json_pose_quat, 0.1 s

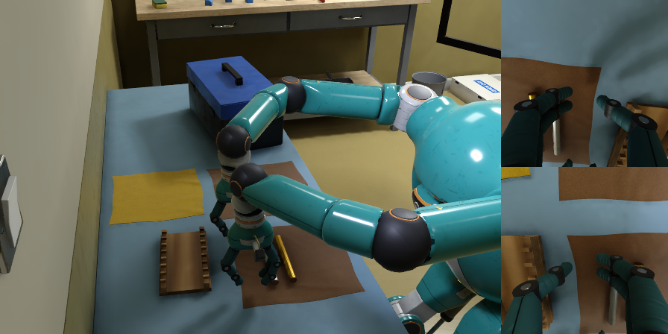R 588 -79 39, -1 0 -100, -100 0 1, 35, tips 0 -27 146, 12 25 147, -12 25 147. L 586 92 42, -2 0 -100, 100 1 -2, 35, tips 0 27 145, 12 -25 146, -12 -25 147. Base. Camera 736 892 788, -16 -85 -51, -98 19 0
{"right": {"position": [0.588, -0.079, 0.039], "rotation": [0.006, 0.707, -0.707, -0.005], "gripper": 0.035, "thumb": [0.000, -0.027, 0.146], "index": [0.012, 0.025, 0.147], "middle": [-0.012, 0.025, 0.147]}, "left": {"position": [0.586, 0.092, 0.042], "rotation": [0.005, -0.704, -0.710, 0.006], "gripper": 0.035, "thumb": [0.000, 0.027, 0.145], "index": [0.012, -0.025, 0.146], "middle": [-0.012, -0.025, 0.147]}, "base": [0.000, 0.000, 0.000]}

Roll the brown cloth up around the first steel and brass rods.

{"right": {"position": [0.587, -0.079, 0.030]}, "left": {"position": [0.586, 0.092, 0.034], "rotation": [0.005, -0.707, -0.707, 0.006]}}
